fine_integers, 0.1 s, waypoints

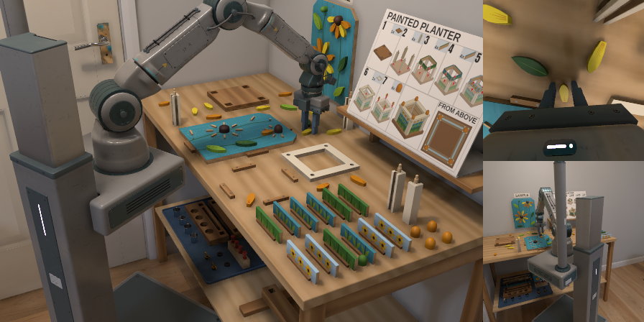R 614 -274 14, 1 0 -100, -20 -98 0, 30. Base. Camera -777 -992 739, 72 51 -48, 58 -82 -1
61356,-27384,1376,31232,-3110,152,2974,0,0,0

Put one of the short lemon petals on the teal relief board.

61316,-27362,1443,31231,-3110,149,0,0,0,-5
